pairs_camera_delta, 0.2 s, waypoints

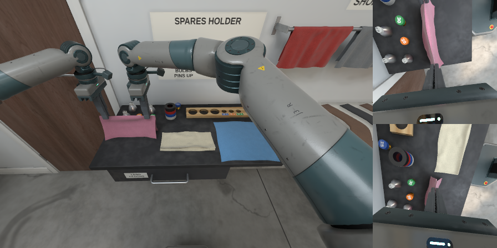R -176 -39 642, 0 74 67, 1 67 -74, 2. L -361 -37 641, -1 74 67, 1 67 -74, 2. Base. Head 0 42. Camera 1326, 0 -74 -67

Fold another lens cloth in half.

R: position x=+0 y=-14 z=+4 rotation rx=+0.3 ry=+0.1 rz=+0.0 grip=+1 | L: position x=+0 y=-14 z=+5 rotation rx=+0.2 ry=-0.1 rz=+0.1 grip=+1 | base forward=+0 left=+0 turn_left=+0.0
